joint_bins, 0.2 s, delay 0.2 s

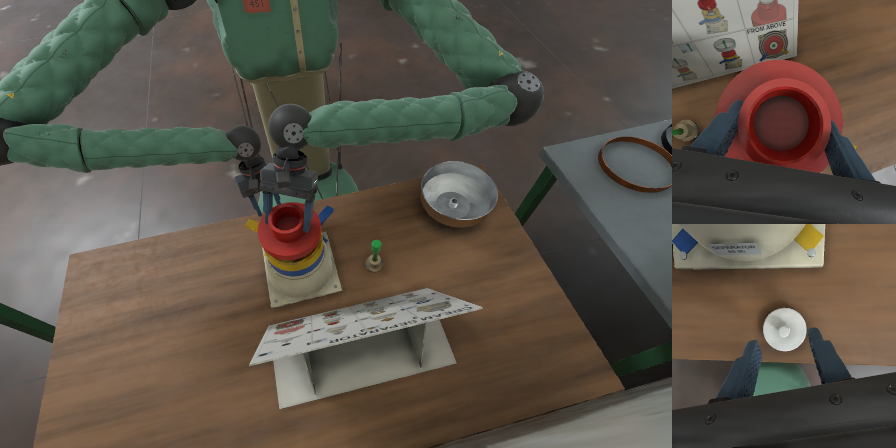R joints 76 47 -113 137 -141 73 85, 498 -118 61, 30 10 -95, 28 -96 -1, 50. L joints 71 31 -81 122 -131 84 63, 677 -55 235, 44 -22 -87, -44 -90 0, 79. Torso joints 706. Camera 1131 0 895, -54 6 -84, 18 98 -4

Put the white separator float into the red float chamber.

125 127 128 125 126 126 127 116 127 128 128 128 127 127 128 161 128
